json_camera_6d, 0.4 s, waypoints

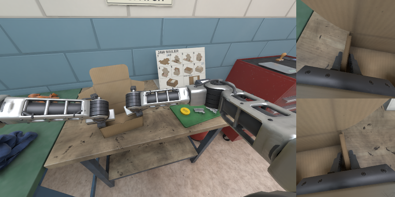R -57 70 571, -2 29 96, 92 -38 13, 23. L -240 116 517, -35 37 86, 91 -8 40, 22. Base. Head -13 39. Camera 447, 0 -78 -63
{"right": {"position": [-0.057, 0.070, 0.571], "rotation": [-0.401, -0.880, 0.256, 0.916, -0.379, 0.133], "gripper": 0.023}, "left": {"position": [-0.240, 0.116, 0.517], "rotation": [-0.216, -0.925, 0.313, 0.912, -0.076, 0.404], "gripper": 0.022}, "base": [0.000, 0.000, 0.000], "head": [-0.235, 0.688]}

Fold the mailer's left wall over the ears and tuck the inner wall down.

{"right": {"position": [-0.058, 0.063, 0.564], "rotation": [-0.399, -0.885, 0.241, 0.917, -0.378, 0.129], "gripper": 0.044}, "left": {"position": [-0.240, 0.108, 0.512], "rotation": [-0.204, -0.932, 0.301, 0.912, -0.069, 0.403], "gripper": 0.046}, "base": [0.000, 0.000, -0.001], "head": [-0.233, 0.687]}
